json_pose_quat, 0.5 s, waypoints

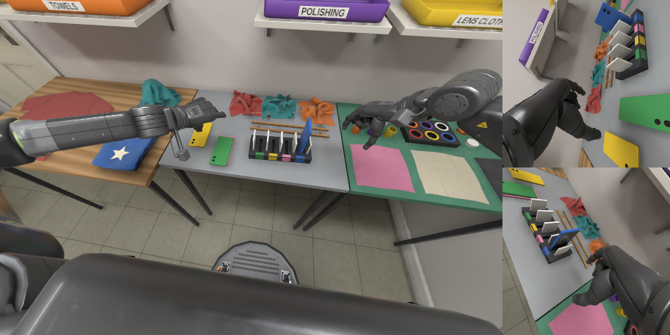R 491 -253 172, 0 0 -100, 83 55 0, 50, tips 15 2 125, 15 91 126, 7 44 74, -10 41 66, -21 39 60. L 518 212 143, 58 7 -81, -51 81 -29, 57, tips 14 3 124, 15 -96 125, 6 -43 74, -10 -40 66, -21 -39 60. Base. Head 8 54. Camera 97 10 556, 53 8 -85, 14 -99 -1
{"right": {"position": [0.491, -0.253, 0.172], "rotation": [0.000, 0.472, 0.882, 0.000], "gripper": 0.050, "thumb": [0.015, 0.002, 0.125], "index": [0.015, 0.091, 0.126], "middle": [0.007, 0.044, 0.074], "ring": [-0.010, 0.041, 0.066], "little": [-0.021, 0.039, 0.060]}, "left": {"position": [0.518, 0.212, 0.143], "rotation": [0.299, -0.302, 0.903, -0.060], "gripper": 0.057, "thumb": [0.014, 0.003, 0.124], "index": [0.015, -0.096, 0.125], "middle": [0.006, -0.043, 0.074], "ring": [-0.010, -0.040, 0.066], "little": [-0.021, -0.039, 0.060]}, "base": [0.000, 0.000, 0.000], "head": [0.139, 0.943]}

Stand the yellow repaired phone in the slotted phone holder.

{"right": {"position": [0.491, -0.253, 0.171], "little": [-0.021, 0.039, 0.059]}, "left": {"position": [0.513, 0.287, 0.075], "rotation": [0.465, -0.073, 0.882, -0.012], "gripper": 0.058, "thumb": [0.015, 0.003, 0.124]}}
